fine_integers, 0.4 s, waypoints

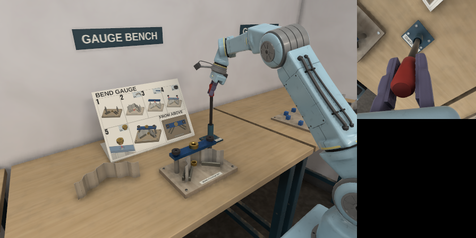R 671 -72 237, 17 30 -94, 86 -50 0, 21. Camera -10 550 492, 77 -51 -39, -56 -83 -3
67056,-7206,23695,-25439,-14618,-4525,2102

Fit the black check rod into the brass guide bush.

66292,-6135,31787,-25518,-14514,-4547,0
